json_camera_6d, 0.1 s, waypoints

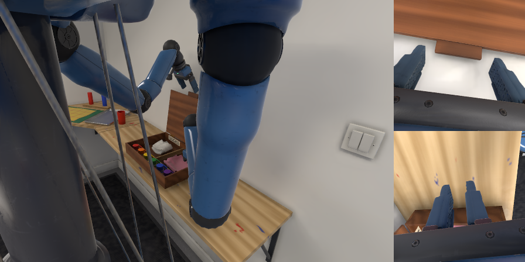R 4 170 857, 6 87 49, -75 36 -55, 22. L -38 -226 1106, 35 66 67, -65 -34 68, 94. Base. Camera 627, 5 -91 -40
{"right": {"position": [0.004, 0.170, 0.857], "rotation": [0.653, 0.335, -0.679, -0.755, 0.364, -0.546], "gripper": 0.022}, "left": {"position": [-0.038, -0.226, 1.106], "rotation": [-0.673, 0.671, -0.313, -0.653, -0.340, 0.677], "gripper": 0.094}, "base": [0.000, 0.000, 0.000]}

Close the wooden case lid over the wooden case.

{"right": {"position": [0.004, 0.169, 0.857], "rotation": [0.653, 0.335, -0.679, -0.755, 0.363, -0.546], "gripper": 0.022}, "left": {"position": [-0.028, -0.208, 1.125], "rotation": [-0.673, 0.671, -0.311, -0.653, -0.341, 0.676], "gripper": 0.094}, "base": [0.000, 0.000, 0.000]}
